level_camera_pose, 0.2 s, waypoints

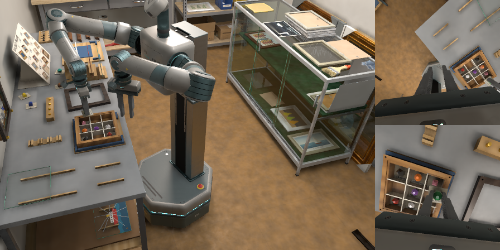R -521 1099 1467, -1 100 0, -44 0 90, 25. L -248 908 1197, 0 100 0, -98 0 21, 31. Base. Camera 1190, 1 63 78, 100 -2 0
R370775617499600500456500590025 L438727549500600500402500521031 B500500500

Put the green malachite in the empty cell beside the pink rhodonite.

R379778615500600500469500595000
